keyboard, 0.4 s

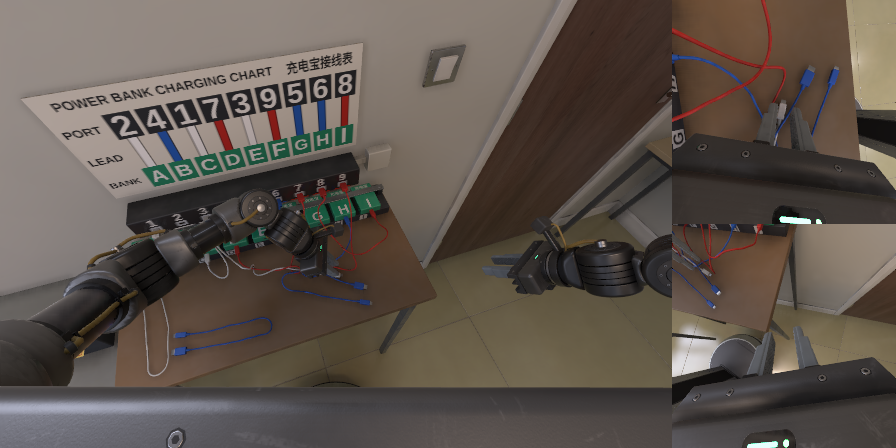R 350 607 299, -40 81 43, 73 0 68, 27. L -6 721 347, 47 88 0, -1 0 -100, 19. Base. Head 0 56. Camera 771, 0 83 56, 100 0 0

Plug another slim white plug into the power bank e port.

L> d5 f22 s1 j2 x4
